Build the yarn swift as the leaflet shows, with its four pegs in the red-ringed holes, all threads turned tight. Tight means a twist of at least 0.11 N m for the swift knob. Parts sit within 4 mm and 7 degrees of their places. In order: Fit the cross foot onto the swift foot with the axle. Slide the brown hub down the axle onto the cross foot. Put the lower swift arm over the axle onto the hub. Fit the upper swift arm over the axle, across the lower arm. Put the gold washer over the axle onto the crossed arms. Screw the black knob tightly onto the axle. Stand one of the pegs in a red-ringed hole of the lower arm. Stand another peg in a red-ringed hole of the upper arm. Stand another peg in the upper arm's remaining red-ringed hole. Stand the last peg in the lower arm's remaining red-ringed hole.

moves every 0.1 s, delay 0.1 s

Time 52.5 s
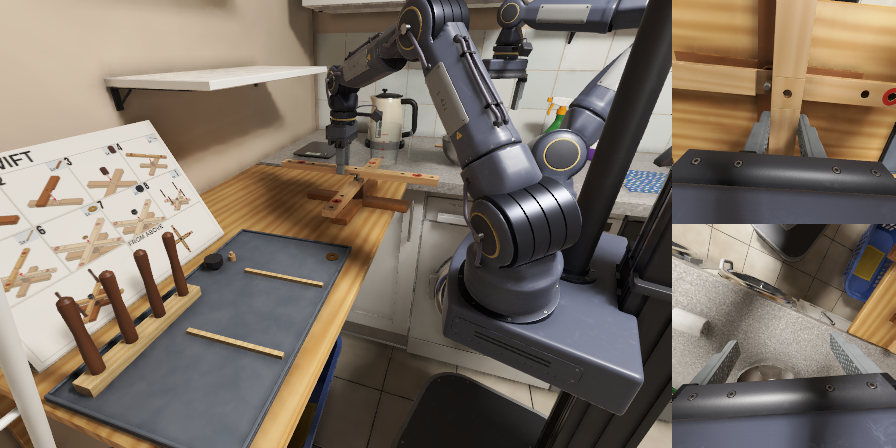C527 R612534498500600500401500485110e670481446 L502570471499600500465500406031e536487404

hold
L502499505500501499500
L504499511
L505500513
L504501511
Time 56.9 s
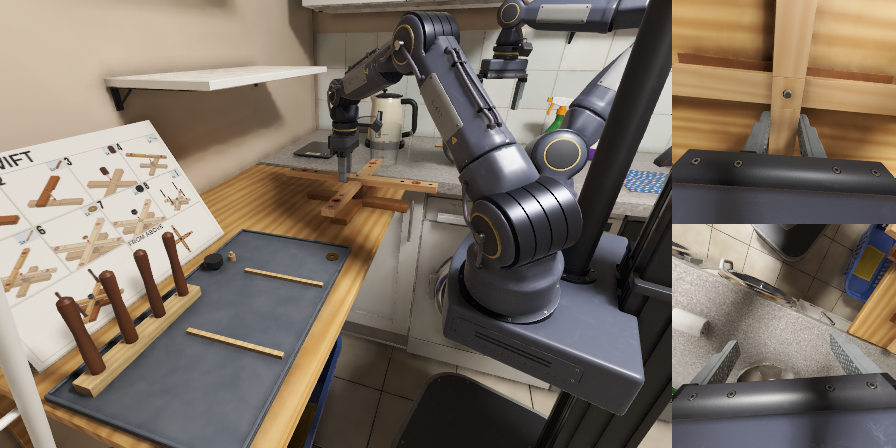C527 R612534498500600500401500485110e670481446 L504578477501600500464501407031e535493410

hold
L500500497
L501500497
L502500498
L502499500
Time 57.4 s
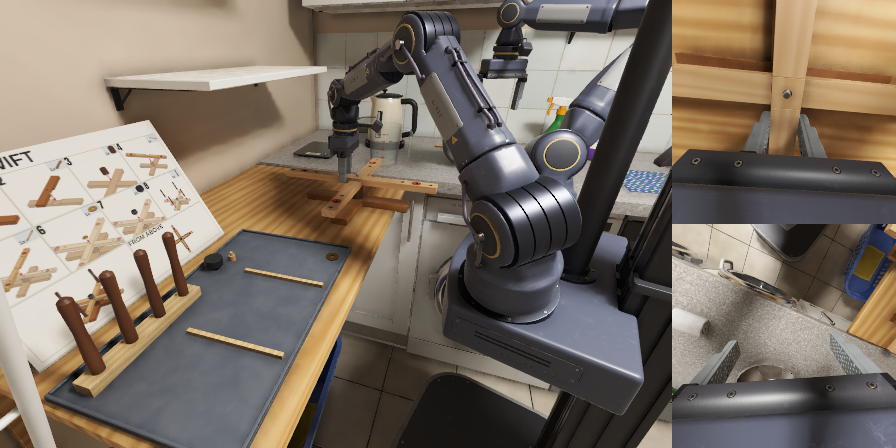C527 R611534498500600500401500485110e670481446 L504578477500600500464500407031e536493410

L501499501
L499499500
hold
L499499498
L500500497
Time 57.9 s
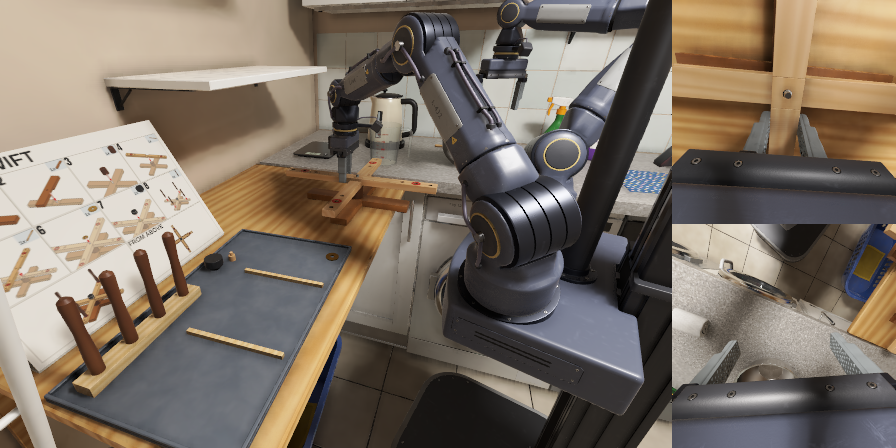C527 R612534498500600500401500485110e670481446 L504578477500600500464500407031e535493411

L500501498
L501501499
hold
hold
hold
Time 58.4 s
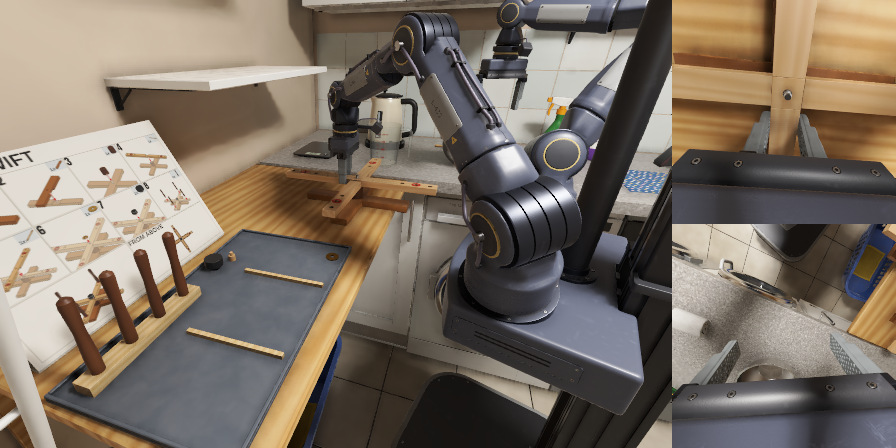C527 R612534498500600500401500485110e670481446 L504579477500600500464500407031e535493411

L500500499
L500502499500500500511
hold
L500501498
hold
hold
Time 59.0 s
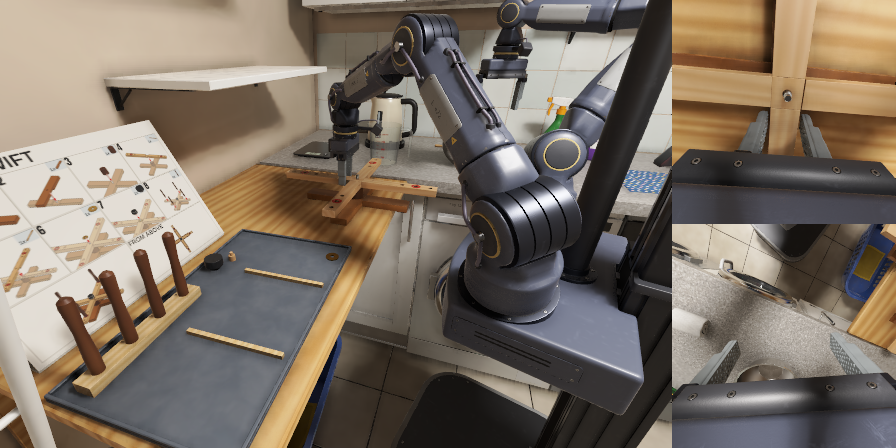C527 R612534498500600500401500485110e670481446 L504580477500600500464500407042e535493411

hold
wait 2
L500497499
L500489498
L500478495
L498468485
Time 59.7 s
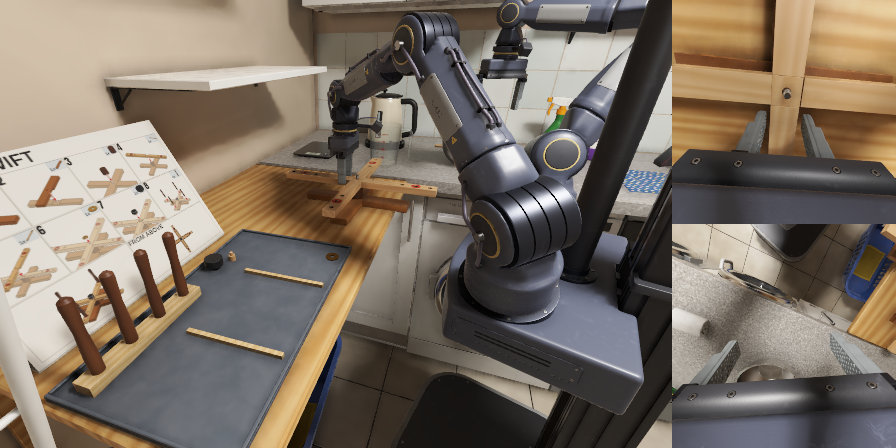C527 R612534498500600500401500485110e670481446 L504574476500600500464500407042e536492409

L495463475
L492467464e504475470
L491477456500500500500
L490485451
L490493449
